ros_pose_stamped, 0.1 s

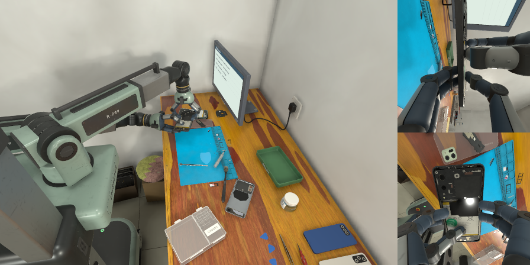R 380 -578 127, -12 -5 -99, -35 -93 9, 49, tips 0 -34 131, 12 32 131, -12 33 131. L 343 -549 125, -34 -94 0, 0 0 100, 1, tips 0 8 144, 12 -10 147, -12 -9 146. Camera -467 -507 796, 74 -11 -67, -15 -99 0
right_pose: {position: {x: 0.3801, y: -0.5781, z: 0.1271}, orientation: {x: 0.982, y: -0.179, z: -0.055, w: 0.034}}
right_gripper: {position: 0.0490}
right_thumb: {thumb_x: 0.0000, thumb_y: -0.0336, thumb_z: 0.1307}
right_index: {index_x: 0.0115, index_y: 0.0322, index_z: 0.1313}
right_middle: {middle_x: -0.0115, middle_y: 0.0326, middle_z: 0.1313}
left_pose: {position: {x: 0.3427, y: -0.5492, z: 0.1253}, orientation: {x: 0.698, y: -0.121, z: -0.124, w: 0.695}}
left_gripper: {position: 0.0006}
left_thumb: {thumb_x: 0.0000, thumb_y: 0.0083, thumb_z: 0.1439}
left_index: {index_x: 0.0115, index_y: -0.0100, index_z: 0.1465}
left_middle: {middle_x: -0.0115, middle_y: -0.0088, middle_z: 0.1462}

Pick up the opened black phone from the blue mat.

right_pose: {position: {x: 0.3796, y: -0.5780, z: 0.1244}, orientation: {x: 0.982, y: -0.179, z: -0.059, w: 0.031}}
right_gripper: {position: 0.0494}
right_thumb: {thumb_x: 0.0000, thumb_y: -0.0343, thumb_z: 0.1310}
right_index: {index_x: 0.0115, index_y: 0.0330, index_z: 0.1315}
right_middle: {middle_x: -0.0115, middle_y: 0.0331, middle_z: 0.1314}
left_pose: {position: {x: 0.3428, y: -0.5491, z: 0.1260}, orientation: {x: 0.697, y: -0.122, z: -0.123, w: 0.696}}
left_gripper: {position: 0.0000}
left_thumb: {thumb_x: 0.0000, thumb_y: -0.0236, thumb_z: 0.1225}
left_index: {index_x: 0.0115, index_y: 0.0211, index_z: 0.1275}
left_middle: {middle_x: -0.0115, middle_y: 0.0195, middle_z: 0.1296}
